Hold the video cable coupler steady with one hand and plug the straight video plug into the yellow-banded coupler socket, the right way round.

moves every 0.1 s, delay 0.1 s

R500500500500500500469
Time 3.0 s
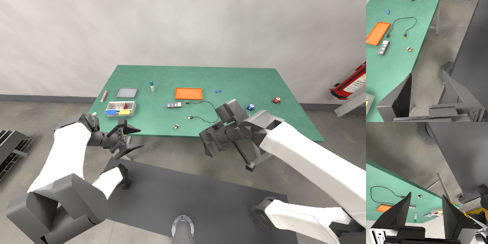C555 R534626299462589524420481444075 L456626312559578523530505405075

R497500505500502499500
R492501513500506498500
R486501524500511497500
R480500532500515497500
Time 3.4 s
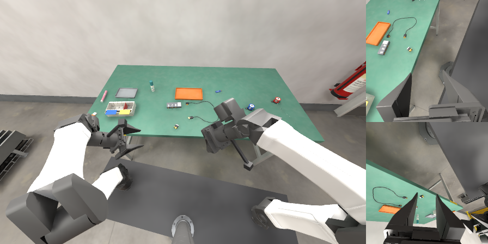C555 R533627302465590525417482448044 L456626312559578523530505405075

R476501537501518497500
R475504539501520497500
R475508539502520497500
R474510540503520497500
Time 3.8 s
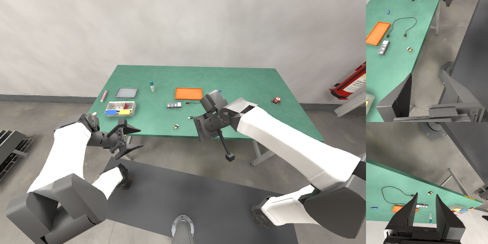C555 R526628314476592532406486468044 L456626312559578523530505405075

R473513540503520498500
R471515540504521498500
R470517538505521499500
R469519536505520499500
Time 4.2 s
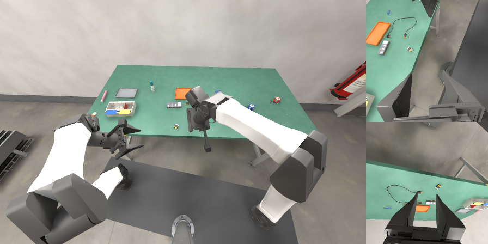C555 R516633328488591540401490493044 L456626312559578523530505405075

R471522534506519500500
R472524534506520500500
R473526532507520500500
R473527531508519500500
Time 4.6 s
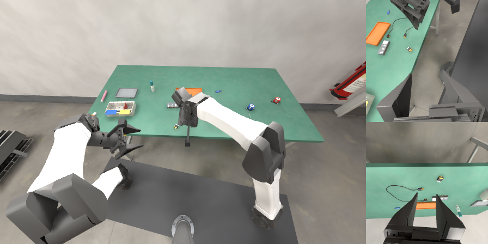C555 R506640341499588548402490517044 L456626313559578523530505405075

R476528527508518501500
R478527524508516501500
R482525521507514501500
R484523518507512501500
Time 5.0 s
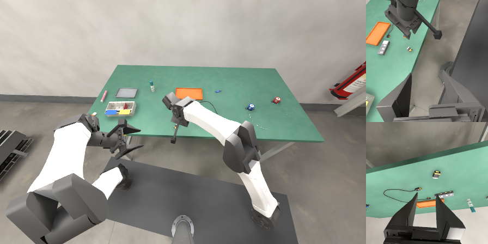C555 R498649350510583556408486537044 L456626312559578523530505405075

R487519514505510501500
R490516510505508501500
R493511507
R496508503502503500500
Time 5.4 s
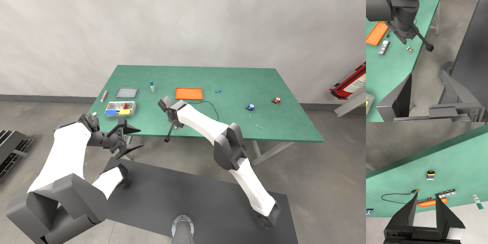C555 R494654355515579559413481546044 L456626312559578523530505405075

hold
hold
R498506501500500499500
R499513502499497498500
R501521503497492496500
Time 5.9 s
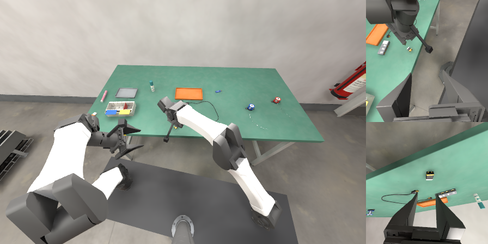C555 R494655356515579560414481547044 L456626312559578523530505405075

R498527504497487495500
R497531506497485494500
R498532507497485494500
R500532507497487494500
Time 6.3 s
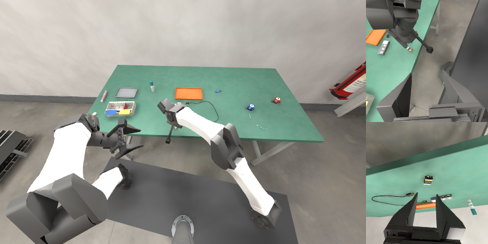C555 R493660357511579561408485536044 L456626312559578523530505405075

R501531505498490496500
R500528504499492497500
R500524502
R501522500
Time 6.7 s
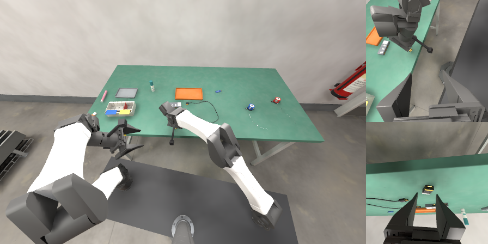C555 R492668359506579561403490523044 L456626312559578523530505405075

R503521498
R504519498
R504516498
hold
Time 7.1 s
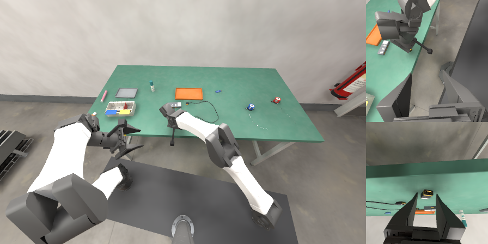C555 R491671360505579562403490521044 L456626312559578523530505405075

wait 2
R505516497497499498460
R505516497497499498460
R504516498498500499467
hold
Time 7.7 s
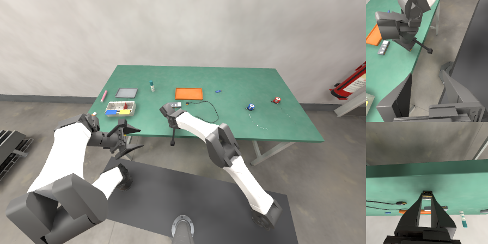C555 R492671360506579561403491521021 L456626312559578523530505405075

R503512498 L500500501
R501492500499499500500 L499499504499501501500
R500473503500498501500 L498497509499502501500
R503471501498493500500 L498495514499504501500
R504477500496487500500 L499494518500505502500
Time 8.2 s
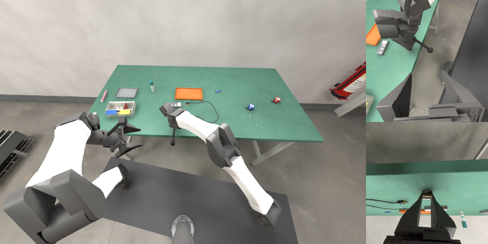C555 R493669360506580560402492520021 L456626314559578520528504404075

R504481502496483500500 L500495522500507502500
R503483504497481501500 L500495525500507503500
R504487503498480501500 L501497528499508503500
R505492502498479500500 L503498529499508503500
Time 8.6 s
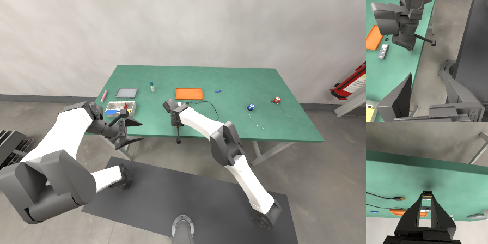C555 R494667359495584555400495499021 L456624321559579515520503402075

R506495501498479499500 L505500530499508502500
R506496501498480499500 L507502530500508502500
R506495502498480500500 L508505529500507502500
R505492503500480501500 L509506527499506503500
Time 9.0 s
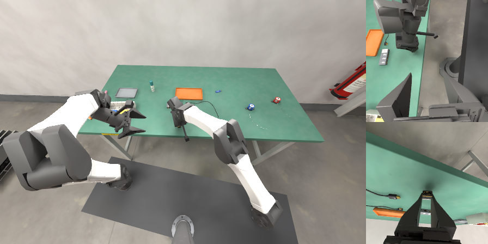C555 R496668359484586548404496474021 L459624331559580507508503400075

R504491504501479502500 L509507525499506503500
R504491504502479502500 L509508524500506502500
R504491505502479503500 L509508522500505502500
R504491504503479503500 L509508520500505502500
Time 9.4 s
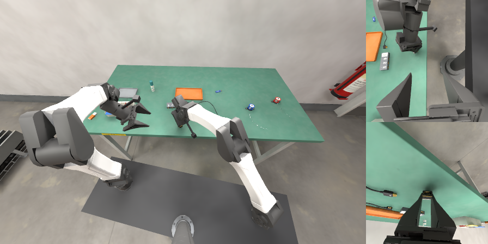C555 R498668359471587541414495450021 L462627339558581502500502400075

R504490505504479503500 L509507518500505502500
R504489505505480503500 L508508516500504502500
R504488506505480504500 L507508515500503502500
R503488506506480505500 L507508514500503501500
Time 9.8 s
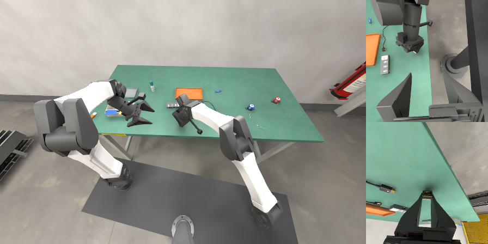C555 R500668360460585534430495429021 L465629344557582498494502400075

R502488506506481505500 L506506512500502501500
R502488505507482505500 L505505510500502501500
R502489505507484504500 L504504509
R502492505506486504500 L504504508500502501500
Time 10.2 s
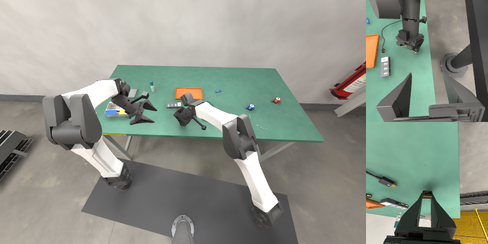C555 R501667361449581528448497414021 L467631348557582496492501400075

R502503503503490503500 L504504506
R502515501501493502500 L503503505
R502519500 L502503505501501501500
R502519500 L502503505
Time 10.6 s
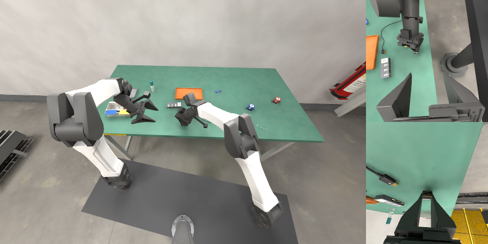C555 R501669362444579524459499409021 L468632349557582495490501401075

R502520498 L502503505
R503520496 L502503505
R503518496
hold
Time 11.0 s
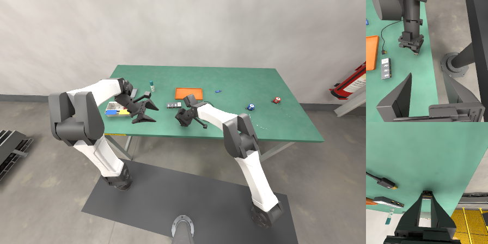C555 R501672362444579525459499409021 L469632350556582495489501401075

L501501503
hold
R502513497498499500523 L501501503500500502469
hold
hold
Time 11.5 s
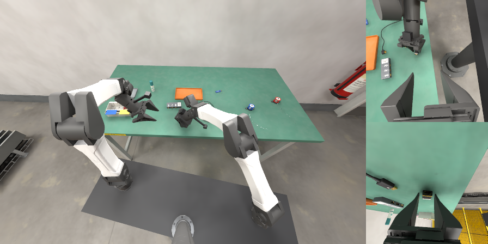C555 R501671362443579525459499409044 L469633350556583495489501401054

R503513497498499499500
R503509498 L501502504500501501500
R502491500500499500500 L506506509499503501500
R503474504502499501500 L512512515499505502500
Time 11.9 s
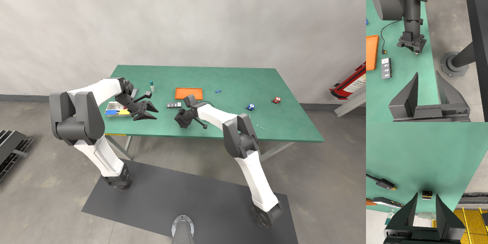C555 R501671362443579524460499409044 L469633350556583495489501401044

R512472510502495501500 L521520520498508504500
R521475517504491502500 L529526523498510505500
R526476526508487505500 L536532525498511505500
R527480528510486506500 L538535523498511505500
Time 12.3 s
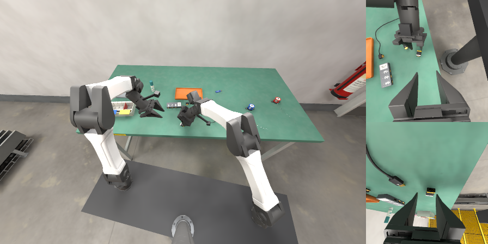C555 R507667365442579521466500406044 L477640357552585488479499402044

R527486523508487505500 L537535518498510505500
R525491517507488504500 L535533514499509504500
R522497513505490504500 L531530510499508504500
R519500511504492503500 L527527507499507503500
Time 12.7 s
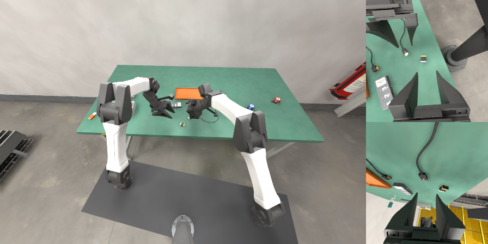C555 R517660373434572521481511402044 L490651363546587480467496406044

R515501509503494503500 L522523505500505503500
R512500507503495502500 L517519503499503503500
R508501504 L511513502
L506508502500501501500
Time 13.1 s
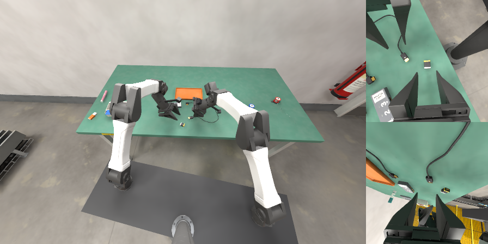C555 R522659376431569519488515402044 L497657365542588477461495408044

hold
hold
R495516499499499500500 L504515496499501502500
R490527498498499498500 L508525491
R490534498 L510532488500501503500
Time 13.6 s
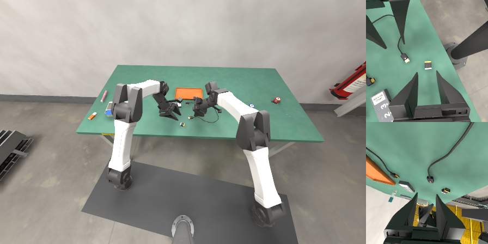C555 R522659376431569519488515402044 L498659365542588477460495408044

R489535497 L510534488500501503500
R490530498499499499500 L509531490500501502500
R492527497 L507526492
R496523496498500498500 L504521494
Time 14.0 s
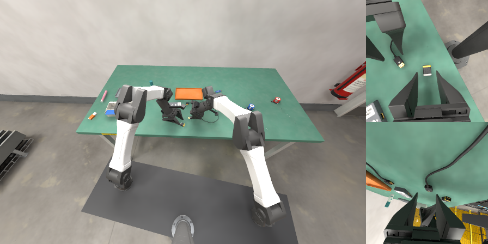C555 R518667377431570519489516402044 L502668362540589478459496409044

R500520497 L502518495499500502500
R501518497 L500515495
R500517496 L500513495
R501516496 L501511496
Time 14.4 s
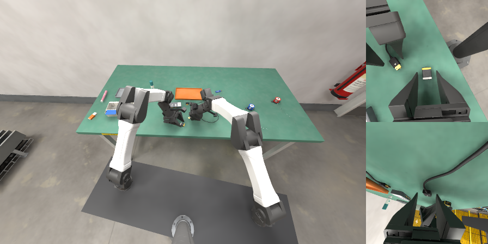C555 R517671377431570518490516402044 L503672361540589479459497409044

hold
R502516496 L500508496
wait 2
R501515497
R501515498499500499460 L500508496498500501460
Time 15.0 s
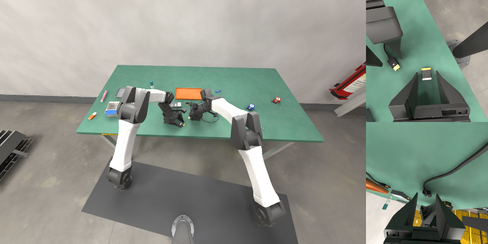C556 R510673377431570517491516402044 L495676361540589479460497408044

R500514498499500499460 L500508496498500501460
R500515497499500499460 L500507496498500501460
R501514497498500499477 L500507496498500501477
R501511496498500498500 L500504497
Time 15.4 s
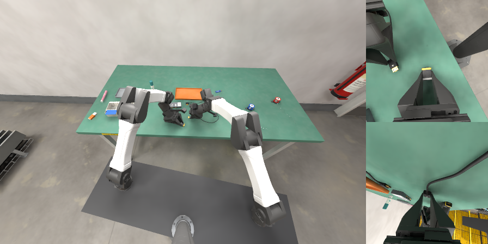C555 R517671378431570519490517402018 L503673361540589479459497409021

R498490497500500499500 L501488501500500500500
R496469498502500498500 L503469505503500497500
R490459492505500494500 L500456506508499493500
R482454487511501490500 L496449506513499489500
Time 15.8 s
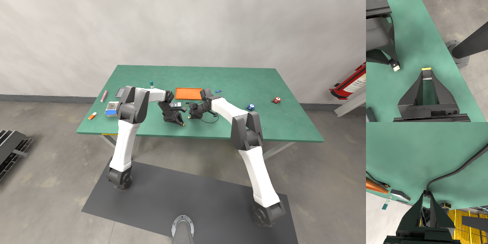C555 R517669376433572518490515402018 L503670361541589479459497409021

R478452483516501488500 L491448504517499487500
R479454479518501488500 L489452502518499486500
R484460477518502488500 L488458497518499486500
R488467473517503488500 L487462492518499487500
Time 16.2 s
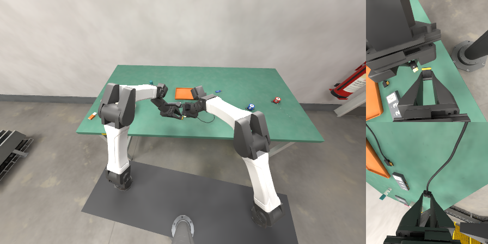C555 R509655369444577531494534406018 L500653363554584497462521410021

R493471469516504488500 L486464488518499487500
R495471465516505489500 L487464486519500488500
R496468463518505491500 L489464483519500488500
R495465463519505492500 L494464479519500488500
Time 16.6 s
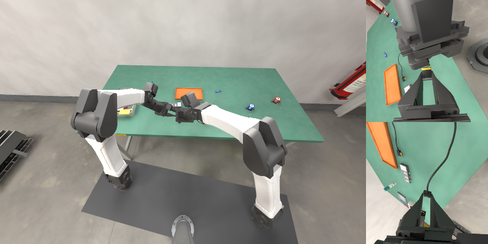C555 R507646358459577549497552415018 L495641359566574516468546417021

R494462464520506494500 L499467474519502488500
R493462465520506495500 L502471469518503489500
R495463462520507497500 L501474466518503489500
R498464460519507498500 L500477463518502489500
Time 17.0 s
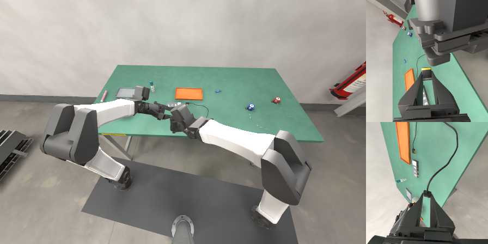C555 R504634345469566568498571430018 L495630350575558530475568431021

R502467460518508499500 L501480462517503489500
R505469463517507500500 L500484463516503490500
R507473467515507502500 L499487467513503492500
R508476472513506503500 L498491470511503493500
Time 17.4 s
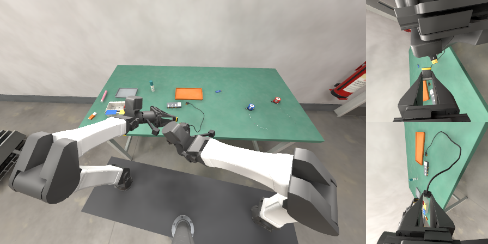C555 R504624330477551583495585447018 L494623338582541539483584449021

R508480478510505503500 L499493475509503494500
R507484483508504502500 L499496480506503495500
R505489489 L500498487504502497500
hold
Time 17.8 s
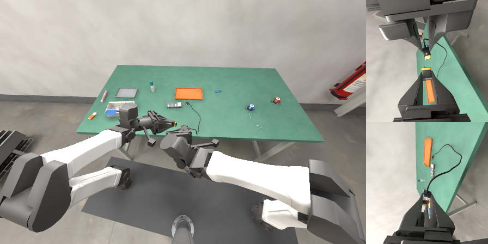C555 R506619323481541589492590457018 L493621330585532541487590458021

R502496497502501502500 L501499495
R502496498
hold
hold
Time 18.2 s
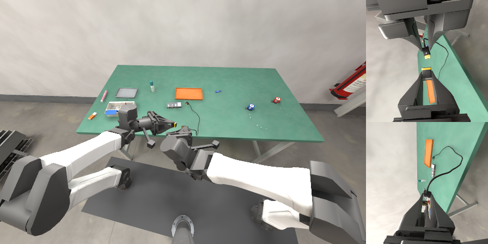C555 R506619322481540590492590458018 L493621330586531542487591460021

hold
hold
R502504509497499501500
R504514520493498500500
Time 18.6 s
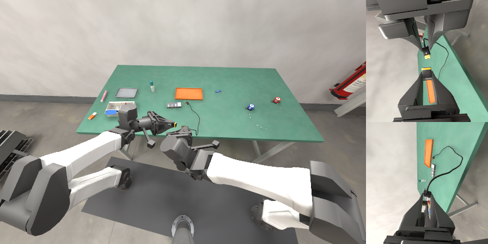C555 R506619323481540590492590458018 L493621330586531542487591460021

R509525530488496501500
R516531538485496503500
R522533541483496505500
R525533541482496507500
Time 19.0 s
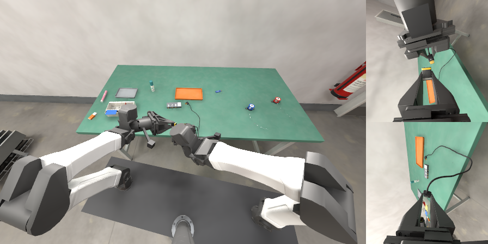C555 R511628333476553581491582444018 L493621330586531542487591460021

R522531536482496509500
R516530532482497511500
R502527527483497512500
R490526525482498512500
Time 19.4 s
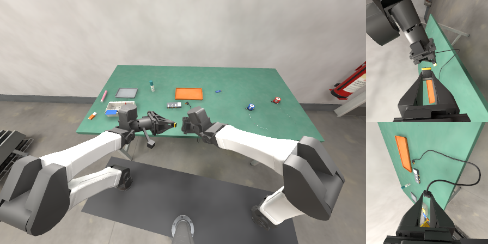C555 R518639346465566567485566427018 L493621330586531542487591460021

R483526523482499512500
R481527521482499512500
R483528518481499512500
R485528516481500511500
